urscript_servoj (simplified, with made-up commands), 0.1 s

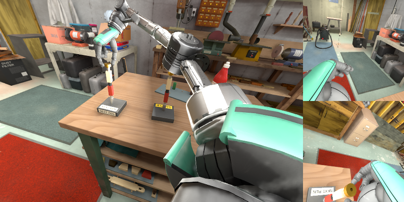R joints 121 45 -100 42 134 -102 -77, 559 -355 1165, 0 0 -100, 12 99 0, 19, tips 14 23 124, 15 71 126, 7 43 74, -10 40 66, -21 39 59. L joints 86 47 -42 135 55 -91 109, 449 54 1235, 38 -65 -66, -91 -38 -15, 96, tips 15 12 123, 21 -106 124, 4 -106 125, -13 -107 122, -28 -104 102. Torso joints 249. Base. Head -52 30. Camera 109 -71 1321, 47 -68 -56, -78 -62 9
right: servoj([2.1205, 0.7883, -1.7540, 0.7260, 2.3405, -1.7878, -1.3459])
right: rq_move(206)
right: set_thumb([0.014, 0.023, 0.124])
right: set_index([0.015, 0.071, 0.126])
right: set_middle([0.007, 0.043, 0.074])
right: set_ring([-0.010, 0.040, 0.066])
right: set_little([-0.021, 0.039, 0.059])
left: servoj([1.5019, 0.8184, -0.7413, 2.3480, 0.9653, -1.5850, 1.8945])
left: rq_move(0)
left: set_thumb([0.015, 0.012, 0.123])
left: set_index([0.021, -0.106, 0.124])
left: set_middle([0.004, -0.106, 0.125])
left: set_ring([-0.013, -0.107, 0.122])
left: set_little([-0.028, -0.104, 0.102])
set_torso([0.249])
set_base([0.000, 0.000, 0.0000])
set_head([-0.9078, 0.5219])

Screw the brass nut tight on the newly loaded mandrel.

right: servoj([2.0748, 0.6326, -1.7335, 0.4606, 2.3257, -1.9703, -1.5844])
right: set_thumb([0.014, 0.024, 0.124])
right: set_index([0.015, 0.070, 0.125])
left: servoj([1.5027, 0.8173, -0.7415, 2.3483, 0.9656, -1.5855, 1.8950])
set_head([-0.9066, 0.5219])
